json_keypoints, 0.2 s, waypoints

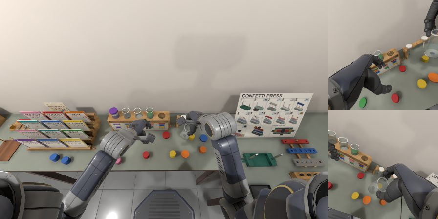R 405 -113 1064, -2 16 -99, 100 -4 -3, 37, tips 15 19 124, 24 72 126, 6 72 125, -10 42 56, -22 42 51. L 397 83 1021, 9 -25 -96, -100 2 -10, 61, tips 15 -9 124, 24 -84 125, 7 -85 125, -10 -40 66, -21 -39 59. Base. Head 0 52. Camera 108 0 1588, 61 0 -79, 0 -100 0
{"right": {"points": [407.6, -132.4, 1182.7, 376.1, -112.0, 1065.1, 433.4, -114.3, 1063.4], "thumb": [14.6, 19.4, 124.4], "index": [23.7, 71.8, 125.5], "middle": [6.4, 71.6, 124.7], "ring": [-10.0, 42.5, 56.0], "little": [-21.7, 41.6, 51.0]}, "left": {"points": [386.4, 112.8, 1136.8, 356.5, 83.4, 1017.3, 437.2, 81.8, 1025.0], "thumb": [15.1, -8.6, 124.5], "index": [23.9, -84.3, 125.5], "middle": [6.8, -85.2, 125.4], "ring": [-9.8, -40.0, 65.7], "little": [-21.0, -39.3, 59.3]}, "base": [0.0, 0.0, 0.000], "head": [0.001, 0.908]}

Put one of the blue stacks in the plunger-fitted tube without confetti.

{"right": {"points": [406.4, -126.8, 1184.3, 383.8, -119.4, 1064.7, 426.5, -116.7, 1064.5], "thumb": [15.9, 34.4, 121.8], "index": [22.7, 63.4, 124.0], "middle": [6.3, 66.2, 123.5], "ring": [-10.5, 42.0, 56.4], "little": [-21.0, 40.8, 51.7]}, "left": {"points": [396.5, 117.3, 1130.4, 360.1, 107.8, 1009.4, 441.0, 101.8, 1012.8], "thumb": [15.1, -8.7, 124.5], "index": [23.9, -84.5, 125.5], "middle": [6.8, -85.3, 125.5], "ring": [-9.9, -39.9, 65.7], "little": [-21.5, -39.6, 59.2]}, "head": [0.000, 0.906]}
